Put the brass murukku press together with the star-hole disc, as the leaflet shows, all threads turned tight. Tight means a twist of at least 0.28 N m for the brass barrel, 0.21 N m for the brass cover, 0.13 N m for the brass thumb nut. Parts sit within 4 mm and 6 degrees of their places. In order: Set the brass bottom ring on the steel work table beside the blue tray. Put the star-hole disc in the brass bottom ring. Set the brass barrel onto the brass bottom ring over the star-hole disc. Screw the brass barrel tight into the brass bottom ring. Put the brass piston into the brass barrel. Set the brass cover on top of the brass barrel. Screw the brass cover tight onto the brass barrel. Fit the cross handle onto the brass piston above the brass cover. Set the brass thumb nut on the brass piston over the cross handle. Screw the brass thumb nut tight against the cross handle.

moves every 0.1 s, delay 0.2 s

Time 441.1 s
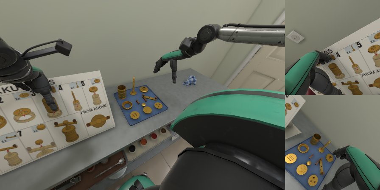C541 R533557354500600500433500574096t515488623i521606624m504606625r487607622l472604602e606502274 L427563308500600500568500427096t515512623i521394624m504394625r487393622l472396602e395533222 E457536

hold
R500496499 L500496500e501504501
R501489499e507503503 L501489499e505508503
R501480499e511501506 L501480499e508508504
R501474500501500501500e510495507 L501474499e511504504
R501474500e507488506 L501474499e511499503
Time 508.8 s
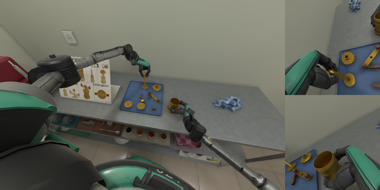C549 R547630336442550564574500567050t515513624i524577625m507579625r490542557l478541551e599587218 L501610389500600500404500471008t515467625i524442626m506445625r490460566l478461559e427548319 E523546

Lt501486496i499509497m500502497r500500497l501500498
Lt502481494i498511496m500504496
L500499499t502482494i497511496m500505497r500500497l501500497
L500497499t503483494i497512496r500500497e499495501
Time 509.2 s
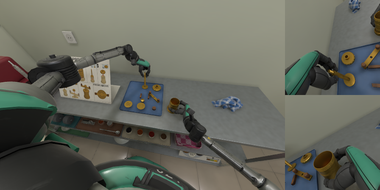C549 R547630336442550564574500567050t515513624i524577625m507579625r490543556l478542551e599587218 L501610389500600500404500471004t514464624i525443626m506448623r490460565l479461558e427548319 E523546

L500494499t504484495m500502500r500500497l501500498
L501486499i497513495r500500497l500500498
L504478496i496514495r500500497l500500498
L513474484500502500500t505487495m500502499l500500498
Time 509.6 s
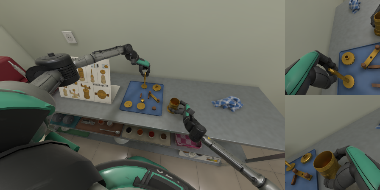C549 R547630335442550564574500567050t515513624i524577625m507579625r490543556l478542551e599587218 L501609389500600500404500471000t513461624i525442626m506451623r491460561l479461555e426547319 E523546

L522474472500505500500t505486495r500499497l500499498
L529476465500507500500
L531480463500507500500
L531481462500507500500i497515494r499499499l500499499e502489502
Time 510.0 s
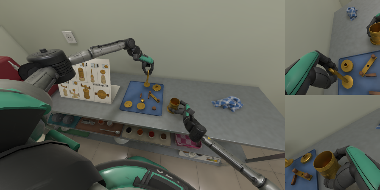C549 R547630335442550564574500567050t515513624i524577625m507579625r490543556l478542551e599587218 L507599381500600500403500476001t514462624i524441627m506451623r491459558l479460553e424543319 E523546

L531482462499507500500
L531481462499507500500
L531482461500507500500t506486495r500499499l500499499
L532481462500507500500
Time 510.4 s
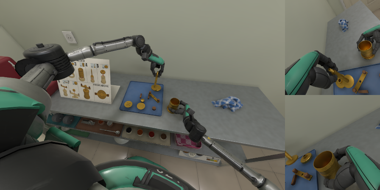C549 R547631336442550564574500567050t515513624i524577625m507579625r490543556l478542551e599587218 L520592365500600500401500485000t514462624i524442626m506451623r490459557l478459552e425539320 E523546

L532481462500507500500
L532481462500508500500e518491505
L530483462500507500500e519490505
L528488465499507500500e519493504
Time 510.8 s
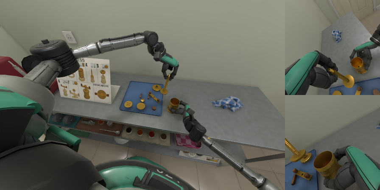C549 R547631336442550564574500567050t515513624i524577625m507579625r490543556l478542551e599587218 L534584350500600500400500496001t514462624i525442626m506451622r490458556l478458551e430537321 E523546

L524496470499506500500
L515506482
L506515492
L501512498
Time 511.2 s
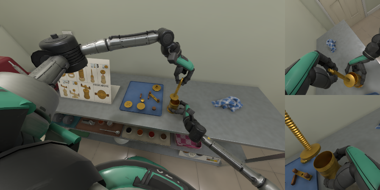C549 R547631336442550564574500567050t515513624i524577625m507579625r490543556l478542551e599587218 L545581336500600500400500505001t514462624i525442626m506451622r490458556l478458551e438535323 E523546

L500504499
hold
hold
hold
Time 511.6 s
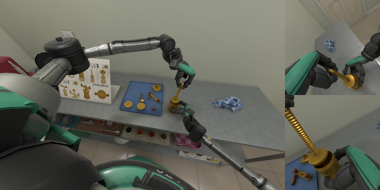C549 R547631336442550564574500567050t515513624i524577625m507579625r490543556l478542551e599587218 L545585335500600500400500505001t514462624i525442626m506452622r490458556l478458551e439537323 E523546

L503500504493500500500
L505501508485500501500
L505502510481500501500
L502502510481501500500
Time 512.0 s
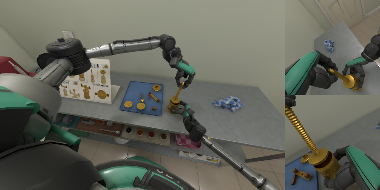C549 R547631336442550564574500567050t515513624i524577625m507579625r490543556l478542551e599587219 L546585336500600493400500505001t514462624i525442626m506452622r490458556l478458551e440537324 E523546

L501503511483500500500
Rt505537491m499481495r500501500 L500504511485500500500t507486495i496516494r500499500
L500505508
L500504506497500500500
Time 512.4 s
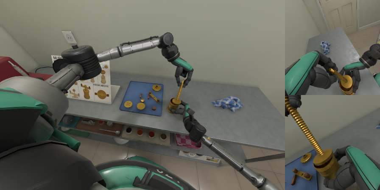C549 R547631336442550564574500567050t515513624i524577625m507579625r490543556l478542551e599587218 L547587340498595467400500505001t514462624i524442626m506452622r490458556l478458551e447543323 E523546

L500503507
L500503510
L500503511
L500503510
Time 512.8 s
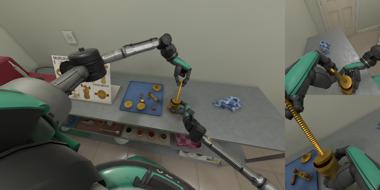C549 R547631336442550564574500567050t515513624i524577625m506579625r490543556l478542551e599587218 L547588343498593462400500505001t515463624i523441627m506452622r490457556l478458551e452545323 E523546

L500505508e506498500
L501505504
L500505499503500500500
L499506495505500500500t504485495
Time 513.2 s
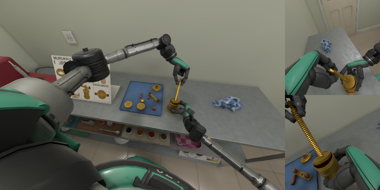C549 R547631336442550564574500567050t516513624i524577625m506578625r490543556l478542551e599587218 L547591347498593462400500505001t516463624i523441627m506452622r490457556l478458551e454545323 E523546

L499507489509500500500
L499510484512500500500
L499513481515499499500
L499515480516499499500
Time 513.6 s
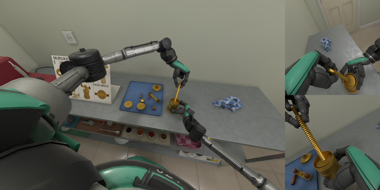C549 R547631336442550564574500567050t516513624i524577625m506578625r490543556l478542551e599587218 L547594344498596471400500506001t516463624i523441627m506452622r490457556l478458551e452545323 E523546

L499518480516500499500
L499519482514500499500e488496500
L499519487509500499500t503485494m500499500
L500516494505500500500
